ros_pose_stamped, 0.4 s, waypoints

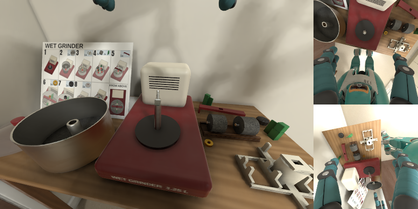R 325 -364 352, 0 14 -99, -95 32 5, 126, tips 0 -75 146, 12 74 147, -12 74 147. L 371 -24 323, 0 0 -100, 0 -100 0, 126, tips 0 75 145, 12 -74 147, -12 -74 147. Base. Head -2 32. Camera 197 -4 276, 85 -4 -53, -4 -100 0
right_pose: {position: {x: 0.3248, y: -0.3642, z: 0.3517}, orientation: {x: -0.579, y: 0.812, z: 0.058, w: 0.040}}
right_gripper: {position: 0.1261}
right_thumb: {thumb_x: 0.0000, thumb_y: -0.0749, thumb_z: 0.1456}
right_index: {index_x: 0.0115, index_y: 0.0737, index_z: 0.1467}
right_middle: {middle_x: -0.0115, middle_y: 0.0737, middle_z: 0.1467}
left_pose: {position: {x: 0.3710, y: -0.0235, z: 0.3228}, orientation: {x: -1.000, y: 0.000, z: 0.001, w: 0.001}}
left_gripper: {position: 0.1261}
left_thumb: {thumb_x: 0.0000, thumb_y: 0.0751, thumb_z: 0.1454}
left_index: {index_x: 0.0115, index_y: -0.0740, index_z: 0.1466}
left_middle: {middle_x: -0.0115, middle_y: -0.0740, middle_z: 0.1466}
base: {forward: 0.0000, left: 0.0000, turn_left: 0.000}
head: {pan: -0.042, tilt: 0.559}

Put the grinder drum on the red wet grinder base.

right_pose: {position: {x: 0.3348, y: -0.3069, z: 0.2999}, orientation: {x: -0.823, y: 0.566, z: 0.041, w: 0.033}}
right_index: {index_x: 0.0115, index_y: 0.0736, index_z: 0.1468}
right_middle: {middle_x: -0.0115, middle_y: 0.0736, middle_z: 0.1468}
left_pose: {position: {x: 0.3709, y: -0.0235, z: 0.3229}, orientation: {x: -1.000, y: 0.000, z: 0.001, w: 0.001}}
base: {forward: 0.0000, left: 0.0001, turn_left: 0.000}
